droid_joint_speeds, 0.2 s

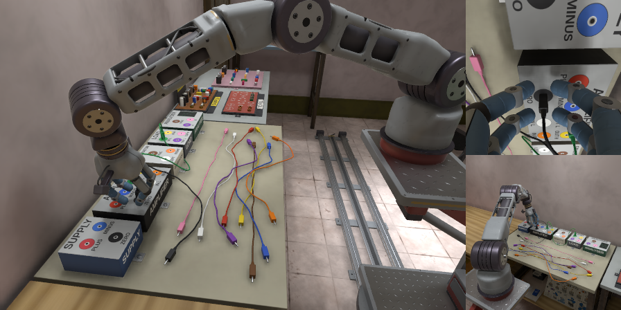R joints -25 66 50 -18 72 32, 943 240 88, 0 -32 -95, 100 0 0, 17, tips 18 -17 146, 18 16 146, -18 18 147, -18 -18 146. Torso joints 467. Base. Camera 659 776 514, 9 -86 -49, -99 -11 2

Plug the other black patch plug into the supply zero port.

[0.00, -0.10, -0.01, 0.05, 0.08, -0.05, 0.85, 0.000, 0.000, 0.000, 0.000, 0.000, 0.000, 0.000, -0.012, -0.001, 0.000, 0.013, -0.001, 0.000, 0.000, 0.000, 0.00]
